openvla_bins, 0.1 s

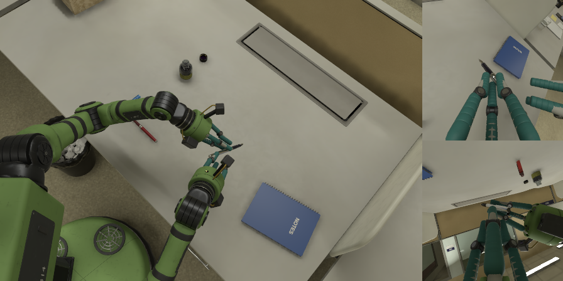R 23 59 990, 29 -46 84, -96 -17 24, 27. L 46 16 1045, 75 48 45, 30 36 -88, 14. Camera 1103, 5 -42 -90

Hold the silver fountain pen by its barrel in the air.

126 126 132 127 130 128 67 128 128 128 128 128 128 11
